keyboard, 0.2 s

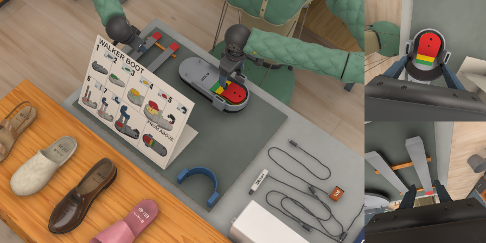R -131 1601 1195, 27 91 32, -77 0 63, 48. L 211 1515 1013, 1 100 0, -63 0 -78, 90. Camera 1673, 2 88 48, 100 -2 0

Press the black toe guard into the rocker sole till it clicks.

L> a43 f6 w32 x11
